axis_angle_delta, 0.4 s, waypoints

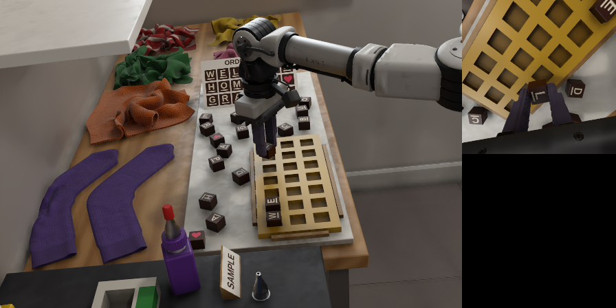R 700 206 73, 1 0 -100, 42 91 0, 25. Camera 485 1137 671, 25 -81 -54, -97 -22 -12

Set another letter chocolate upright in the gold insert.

position: -1.9 7.9 -1.2; rotation: 0.01 0.01 -1.00 44.7; gripper: 2.2
